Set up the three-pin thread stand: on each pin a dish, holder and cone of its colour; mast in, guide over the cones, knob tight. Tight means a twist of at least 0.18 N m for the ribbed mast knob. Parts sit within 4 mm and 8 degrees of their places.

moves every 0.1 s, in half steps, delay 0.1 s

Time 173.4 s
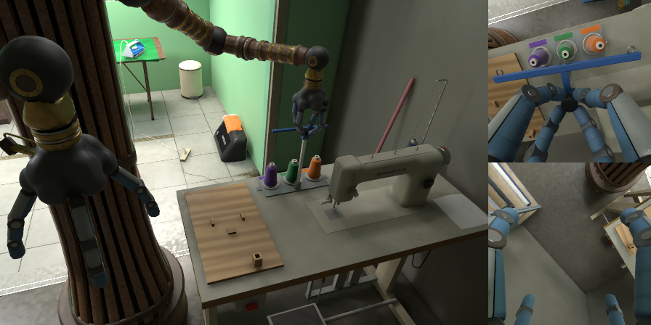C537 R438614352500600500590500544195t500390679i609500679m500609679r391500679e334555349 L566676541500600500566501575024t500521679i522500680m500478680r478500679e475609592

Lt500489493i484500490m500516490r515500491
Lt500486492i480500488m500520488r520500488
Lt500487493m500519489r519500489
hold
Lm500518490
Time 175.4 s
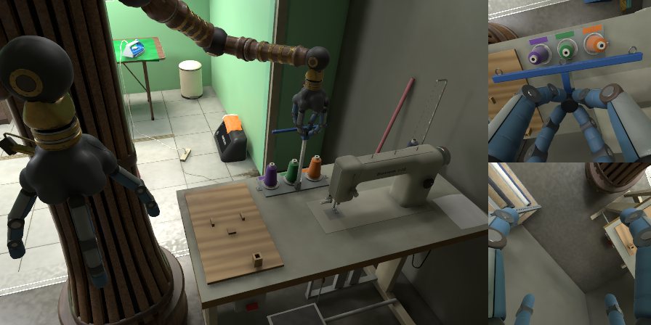C537 R438614352500600500590500544195t500390679i609500679m500609679r391500679e334555349 L567676539500600500561500579021t500520678i520500678m500479678r479500678e476610591

L494498509500490500500
L494496510499492497500
L494496509499494497500
L495498507
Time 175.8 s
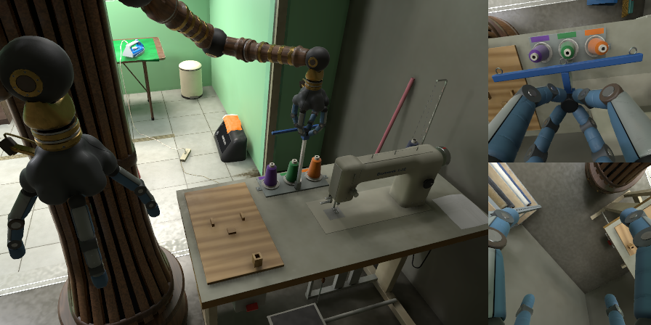C537 R438614352500600500590500544195t500390679i609500679m500609679r391500679e334555349 L566676541500600499556500583021t500520678i520500678m500479678r480500678e474611591

hold
hold
hold
L497496501
hold
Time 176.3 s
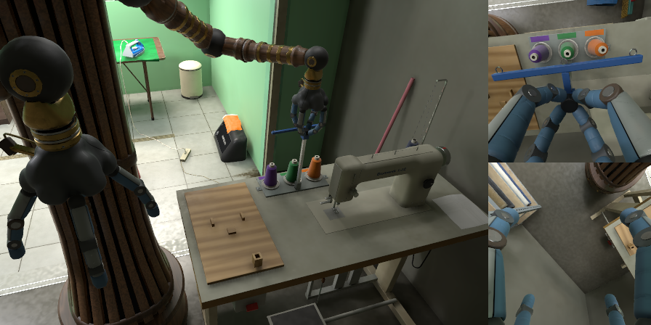C537 R438614352500600500590500544195t500390679i609500679m500609679r391500679e334555349 L566676541500600499555500583021t500520678i520500678m500479678r479499678e474610591

Lt500494497i490500495m500509495r509501495
L496498500t500499500i499500500m500501500r501500500
L496500500t500501500i501500500m500499500r499500500
Lt500502500i501500500m500499500r499500500
Lt500502499i502500499m500498499r498500499
L497498501t500502499i502500499m500498499r497500499
L497494501t500509500i510500500m500491500r490500500
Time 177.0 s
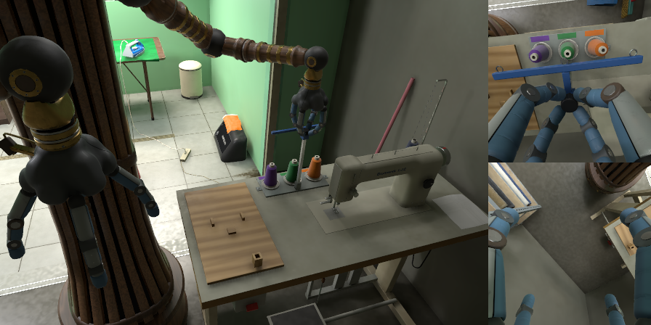C537 R438614352500600500590500544195t500390679i609500679m500609679r391500679e334555349 L566676541500600499555500583026t500523678i523500678m501477678r477499678e474611591

L497486501t500514501i515500501m500486501r485501501
L496472500t500518501i518500501m499482501r482501501
L493454502t500516501i517500501m499483501r484501501
L483434500r489500501
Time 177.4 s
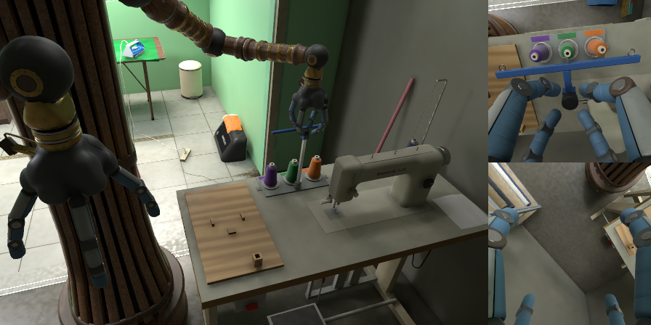C537 R438614352500600500590500544195t500390679i609500679m500609679r391500679e334555349 L566672541501600500555500583059t500540679i539500679m500461678r461500678e474609592

L472418495t500505500e506480513
L459414495m500498500e500480515
L447418492499500502500e493484517
L443430492e490488513
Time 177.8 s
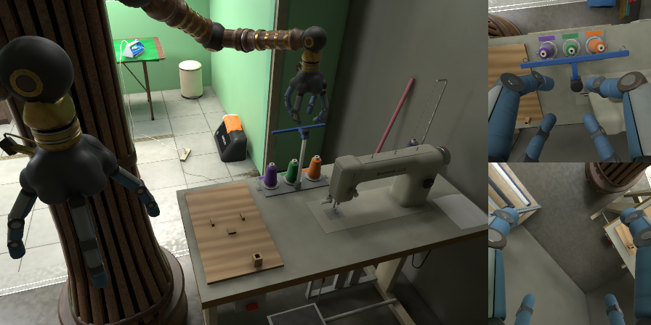C537 R438614352500600500590500544195t500390679i609500679m500609679r391500679e334555349 L560655540501600500555500583074t500547679i547500679m500453679r453500679e472605597

L445448491e490494509
L457466494e491498505
L474480496
L486490499
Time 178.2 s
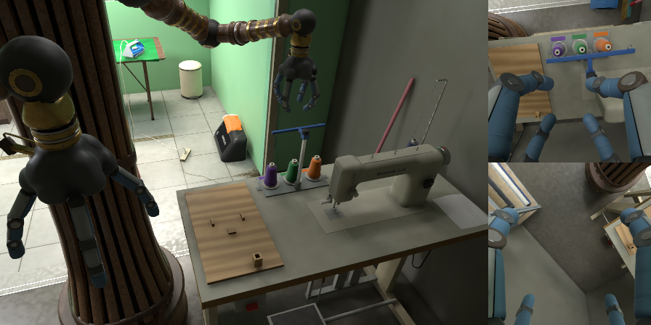C537 R438614352500600500590500544195t500390679i609500679m500609679r391500679e334555349 L550645538501600500555500583074t500547679i547500679m500453679r453500679e469604599

hold
hold
hold
hold
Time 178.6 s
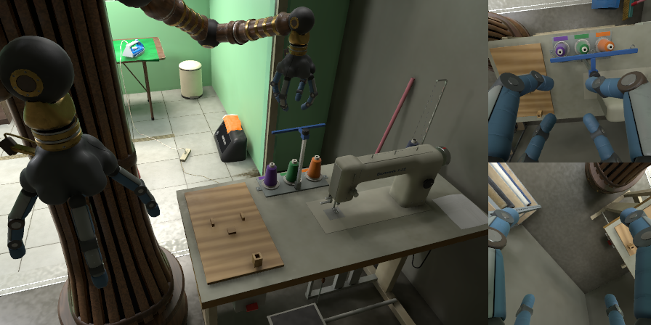C537 R438614352500600500590500544195t500390679i609500679m500609679r391500679e334555349 L549645538500600499555500583074t500547679i547500679m500453679r453500679e469604599

hold
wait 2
L497500501
hold
hold
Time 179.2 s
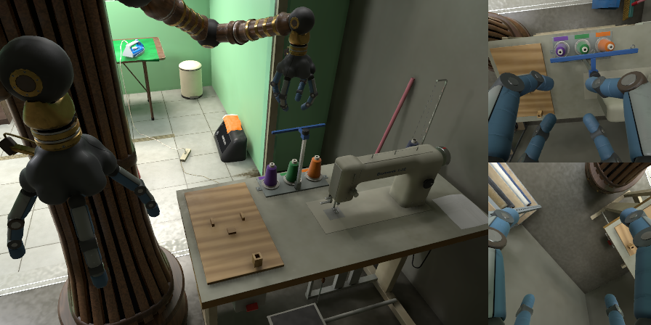C537 R438614352500600500590500544195t500390679i609500679m500609679r391500679e334555349 L549645538500600499555500583074t500547679i547500679m500453679r453500679e469604599

hold
hold
hold
hold
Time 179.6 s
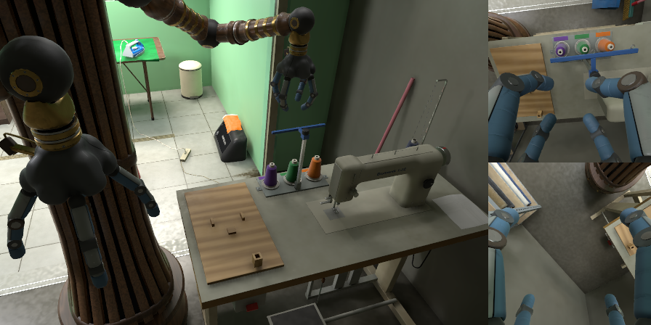C537 R438614352500600500590500544195t500390679i609500679m500609679r391500679e334555349 L549645538500600499555500583074t500547679i547500679m500453679r453500679e469604599

hold
hold
hold
hold
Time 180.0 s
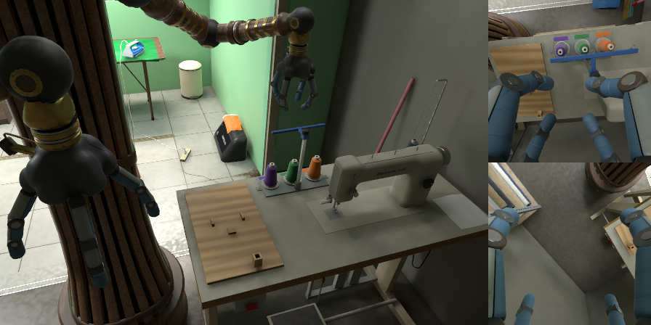C537 R438614352500600500590500544195t500390679i609500679m500609679r391500679e334555349 L549645538500600499555500583074t500547679i547500679m500453679r453500679e469604599

done
